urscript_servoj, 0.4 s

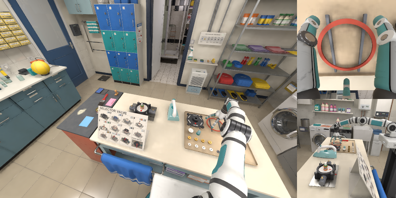R joints 21 77 34 0 69 -56, 756 -264 52, -1 1 -100, 82 58 0, 158, tips 0 -90 147, 85 -28 147, 53 73 147, -53 73 146, -86 -28 146. Torso joints 767. Base. Head 15 41. Camera 25 207 861, 72 20 -66, 26 -97 0
servoj([0.3651, 1.3464, 0.5917, 0.0043, 1.2111, -0.9840])
rq_move(0)
set_thumb([0.000, -0.090, 0.147])
set_index([0.085, -0.028, 0.147])
set_middle([0.053, 0.073, 0.147])
set_ring([-0.053, 0.073, 0.146])
set_little([-0.086, -0.028, 0.146])
set_torso([0.767])
set_base([0.000, 0.000, 0.0000])
set_head([0.2632, 0.7222])

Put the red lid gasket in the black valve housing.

servoj([0.3622, 1.4105, 0.5421, 0.0045, 1.1971, -0.9812])
set_thumb([0.000, -0.089, 0.147])
set_little([-0.085, -0.028, 0.147])
set_base([0.000, 0.000, -0.0001])
